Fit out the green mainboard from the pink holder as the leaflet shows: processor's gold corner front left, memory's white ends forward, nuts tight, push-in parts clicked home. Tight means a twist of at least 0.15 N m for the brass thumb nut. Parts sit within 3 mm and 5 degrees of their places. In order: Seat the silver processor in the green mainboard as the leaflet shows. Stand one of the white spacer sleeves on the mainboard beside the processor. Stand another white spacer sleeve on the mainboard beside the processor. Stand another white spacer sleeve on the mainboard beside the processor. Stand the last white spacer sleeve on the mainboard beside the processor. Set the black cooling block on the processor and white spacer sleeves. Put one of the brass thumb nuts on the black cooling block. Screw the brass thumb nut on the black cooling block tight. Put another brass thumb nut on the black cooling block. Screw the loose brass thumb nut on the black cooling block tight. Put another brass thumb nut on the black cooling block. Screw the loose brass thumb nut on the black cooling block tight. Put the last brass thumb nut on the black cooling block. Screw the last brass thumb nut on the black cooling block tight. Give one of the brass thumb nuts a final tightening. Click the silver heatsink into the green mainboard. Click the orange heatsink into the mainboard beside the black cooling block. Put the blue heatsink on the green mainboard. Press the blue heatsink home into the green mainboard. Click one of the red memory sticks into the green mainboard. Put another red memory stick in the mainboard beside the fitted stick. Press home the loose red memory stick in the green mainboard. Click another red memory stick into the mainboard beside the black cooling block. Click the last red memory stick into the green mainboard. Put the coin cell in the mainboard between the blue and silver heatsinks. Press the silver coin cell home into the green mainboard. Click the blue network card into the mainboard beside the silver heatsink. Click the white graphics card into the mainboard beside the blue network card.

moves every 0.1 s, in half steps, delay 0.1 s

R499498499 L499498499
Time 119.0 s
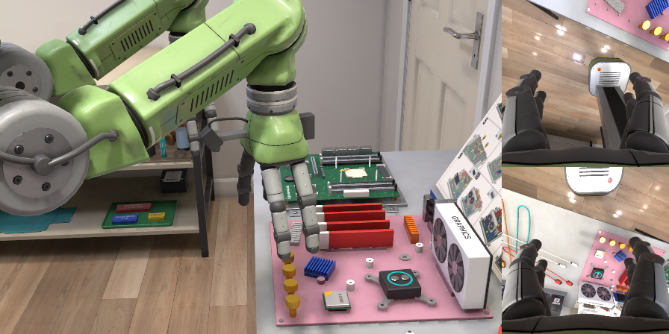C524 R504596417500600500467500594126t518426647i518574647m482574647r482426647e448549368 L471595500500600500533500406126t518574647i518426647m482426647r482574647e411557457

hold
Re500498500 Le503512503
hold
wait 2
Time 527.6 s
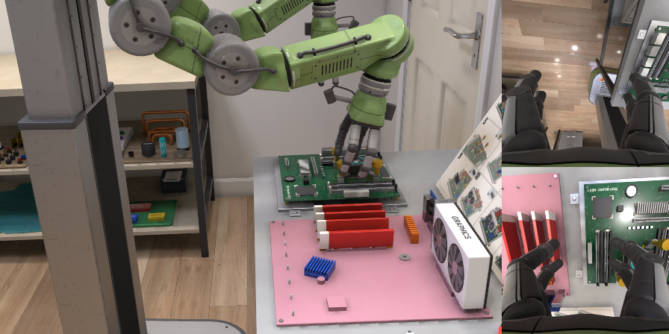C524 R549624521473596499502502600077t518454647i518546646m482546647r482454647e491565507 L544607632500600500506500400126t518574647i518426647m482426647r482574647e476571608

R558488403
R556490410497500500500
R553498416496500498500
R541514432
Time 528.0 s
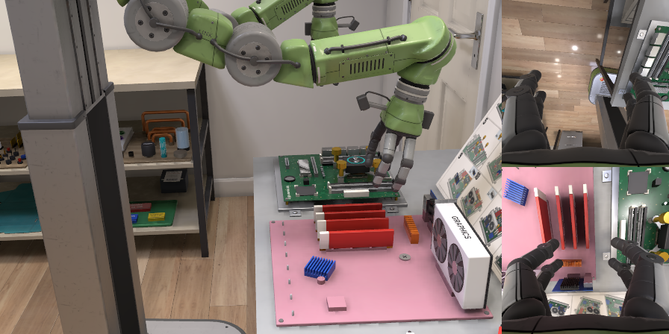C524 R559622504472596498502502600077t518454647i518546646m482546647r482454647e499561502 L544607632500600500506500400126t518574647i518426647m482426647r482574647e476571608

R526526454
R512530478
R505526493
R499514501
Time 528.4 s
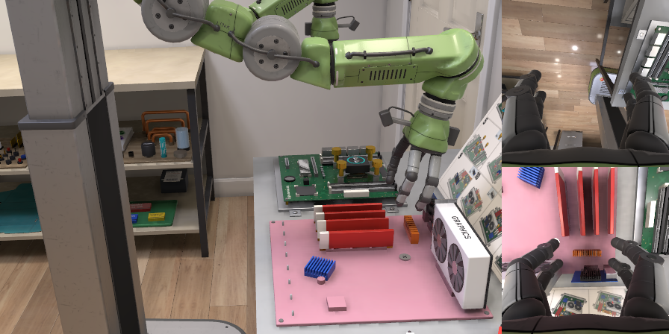C524 R566626493472596497502504600077t518454647i518546646m482546647r482454647e506558498 L544607632500600500506500400126t518574647i518426647m482426647r482574647e476571607

hold
hold
R497500500
hold
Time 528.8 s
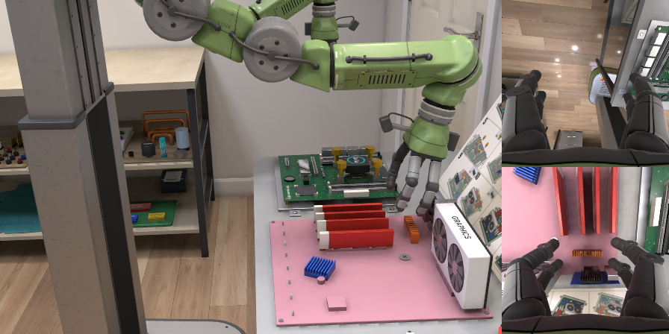C524 R566628493473596497502504600077t518454647i518546646m482546647r482454647e506559498 L544607632500600500506500400126t518574647i518426647m482426647r482574647e476571607

hold
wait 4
R497496500
hold
R497496500
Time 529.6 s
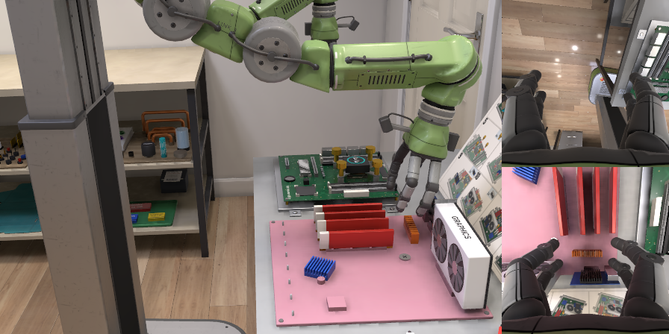C524 R566628493473596497502504600077t518454647i518546646m482546647r482454647e506559498 L544607632500600500506500400126t518574647i518426647m482426647r482574647e476571607

hold
hold
R499516501501502501500
R500534500501504504500
R501548499501504504500
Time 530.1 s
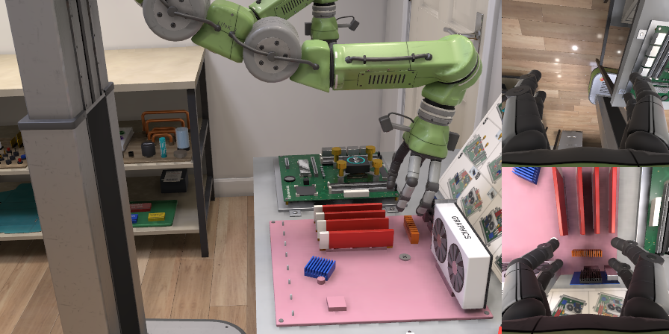C524 R566629494473596497503504600077t518454647i518546646m482546647r482454647e507559498 L544607632500600500506500400126t518574647i518426647m482426647r482574647e476571607

R501550499
R500542500
R497528500
R497512500
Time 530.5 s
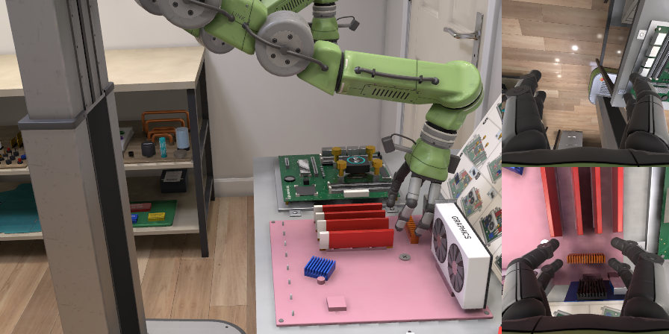C524 R567640494470595498504503600077t518454647i518546646m482546647r482454647e512556498 L544607632500600500506500400126t518574647i518426647m482426647r482574647e476571607

hold
hold
hold
Rt500503500i500497500m500497500r500503500
